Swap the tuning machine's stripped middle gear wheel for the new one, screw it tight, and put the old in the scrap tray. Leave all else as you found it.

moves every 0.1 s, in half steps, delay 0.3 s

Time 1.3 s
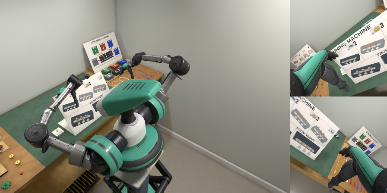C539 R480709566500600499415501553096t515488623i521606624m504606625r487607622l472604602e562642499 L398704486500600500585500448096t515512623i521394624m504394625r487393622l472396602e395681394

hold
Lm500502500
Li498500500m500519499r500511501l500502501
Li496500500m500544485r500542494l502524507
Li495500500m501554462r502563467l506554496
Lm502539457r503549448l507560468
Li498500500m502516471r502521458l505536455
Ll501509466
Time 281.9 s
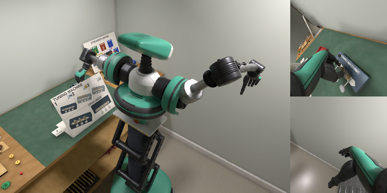C539 R660668487499600500559501581096t515488623i521606624m504606625r487607622l472604602e588598413 L374758614500600501578500563007t516470624i516436626m506458570r490460563l479461558e414665558

hold
Lm500499501
Lt500497500i500502500m500499501
L500500500500502500500t500495500i500505500
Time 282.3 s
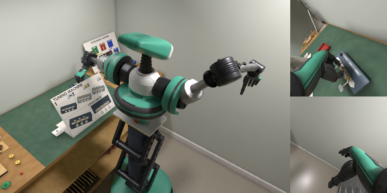C539 R660668487499600500559501581096t515488623i521606624m504606625r487607622l472604602e588597413 L374758613500600500574500568008t515470624i516436626m506457573r490460566l478461560e416670559

L499500498500504500500t500495500i500505500
L499498498500504500500t500495500
L500498500500504500500t500495500i500500499
L501500502500506500500t501497499i501505499
L500500500500510500500t501492497i502511497m500500498r500500498l500500498
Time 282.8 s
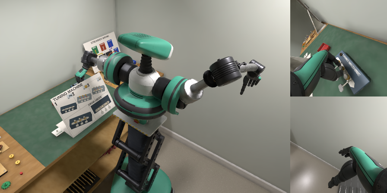C539 R660668487499600500559501581096t515488623i521606624m504606625r487607622l472604602e588597413 L374758613500600500575500566002t515465625i515440626m506456574r490460566l478461560e415669558

L498498501500538500500t501488495i503517495m500500497r500500497l501500497
L498498501500572500500t501486495i503517494m500500497r500500497
L498498501499590498500t502485494i503517493m500500497r500500497l501499497
L500496500499594498500t504484494i503517493m500500497r500500497
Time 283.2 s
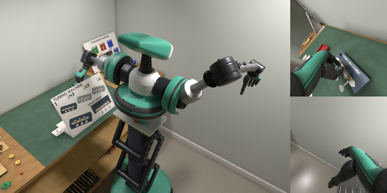C539 R660668487499600500559501581096t515488623i521606624m504606625r487607622l472604602e588598413 L374758613500600500579500561000t515464624i516441626m506456573r490460565l478461559e414665558

L500496500499596498500m500500497r500500497l500500498
L501496502501594497500m500500497r500500497l500500498
L502494503501592497500m500500497l500500498
L502494503501588497500e489478481
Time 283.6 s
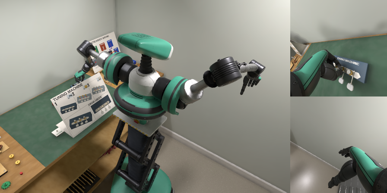C539 R660668487499600500559501581096t515488623i521606624m504606625r487607622l472604602e588597413 L373758613499600500600501509000t513463624i517442625m506456569r490460561l479460555e413650557

L504496500501560497500t505484494m500500497r500499498l500499498
L504496500502526499500
hold
L505496501500500500500m500499499r499499499l500499499
